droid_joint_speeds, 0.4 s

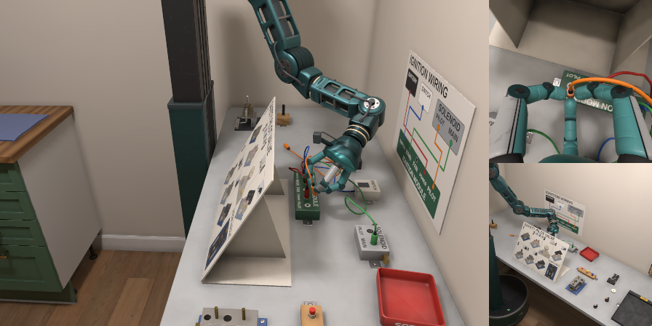R joints 41 23 58 -65 -81 -118, 260 -377 926, -55 -16 -82, 15 95 -29, 9, tips 0 -15 137, 13 8 137, -7 4 134. Torso joints 837. Base. Camera 161 -1221 1490, -8 86 -50, 100 8 -3

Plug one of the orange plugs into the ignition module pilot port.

[0.10, -0.05, -0.06, -0.03, 0.13, 0.06, 1.00, 0.000, 0.003, -0.003, -0.003, 0.000, -0.002, 0.004, -0.001, -0.002, 0.000, 0.000, 0.000, 0.000]
